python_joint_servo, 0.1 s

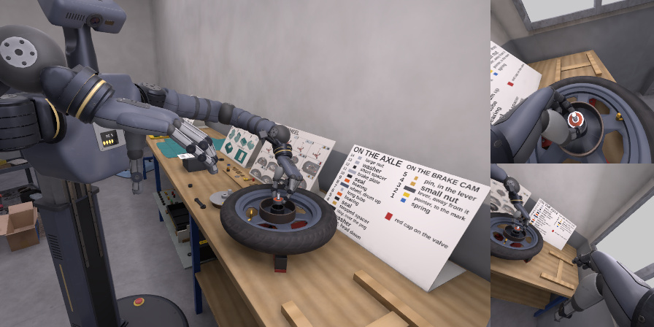R joints 87 79 -63 126 91 -59 15, 470 -241 367, 21 15 -97, 79 55 26, 96, tips 15 -11 124, 21 103 125, 4 105 126, -13 105 122, -28 103 103. L joints 68 56 -77 91 103 -47 0, 562 191 138, -23 -36 -91, -85 53 0, 17, tips 14 -24 124, 15 -67 125, 6 -45 62, -10 -42 56, -22 -42 51. Torso joints 714. Base. Camera 694 -568 523, -29 89 -34, 95 32 2
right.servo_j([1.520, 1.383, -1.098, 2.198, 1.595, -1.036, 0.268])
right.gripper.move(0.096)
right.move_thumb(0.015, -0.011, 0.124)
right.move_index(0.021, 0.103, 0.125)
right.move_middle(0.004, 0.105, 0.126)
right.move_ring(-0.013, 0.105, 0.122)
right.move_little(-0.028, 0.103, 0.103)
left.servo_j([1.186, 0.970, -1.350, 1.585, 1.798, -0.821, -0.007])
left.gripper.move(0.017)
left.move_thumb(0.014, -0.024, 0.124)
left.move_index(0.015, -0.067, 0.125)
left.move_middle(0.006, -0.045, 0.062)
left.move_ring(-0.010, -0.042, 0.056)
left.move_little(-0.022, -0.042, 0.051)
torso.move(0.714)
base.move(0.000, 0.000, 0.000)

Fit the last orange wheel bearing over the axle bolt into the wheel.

right.servo_j([1.520, 1.384, -1.097, 2.198, 1.595, -1.035, 0.268])
right.move_thumb(0.015, -0.011, 0.123)
right.move_index(0.021, 0.105, 0.125)
right.move_ring(-0.013, 0.106, 0.122)
right.move_little(-0.027, 0.103, 0.103)
left.servo_j([1.160, 0.963, -1.351, 1.572, 1.794, -0.801, -0.025])
left.gripper.move(0.002)
left.move_thumb(0.016, -0.038, 0.121)
left.move_index(0.017, -0.054, 0.121)
left.move_ring(-0.011, -0.043, 0.056)
left.move_little(-0.022, -0.042, 0.050)
